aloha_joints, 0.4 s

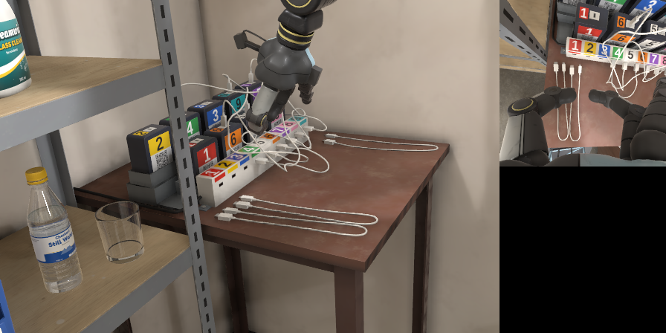R joints -2 55 -4 131 11 -32 82, 603 -51 181, 43 -15 -89, -6 -99 14, 19, tips 0 -23 158, 30 125 157, 0 20 160, -30 125 157. Torso joints 820. Base. Camera 191 822 484, 43 -82 -37, -90 -43 -9
[-0.042, 0.962, -0.067, 2.294, 0.188, -0.563, 1.434, 0.13, 0.000, -0.023, 0.158, 0.030, 0.125, 0.157, 0.000, 0.020, 0.160, -0.030, 0.125, 0.157, 0.820, 0.000, 0.000, 0.000]

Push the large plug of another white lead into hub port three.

[-0.046, 1.023, -0.059, 2.260, 0.206, -0.588, 1.439, 0.13, 0.000, -0.023, 0.158, 0.030, 0.125, 0.157, 0.000, 0.020, 0.160, -0.030, 0.125, 0.157, 0.820, 0.000, 0.000, 0.000]
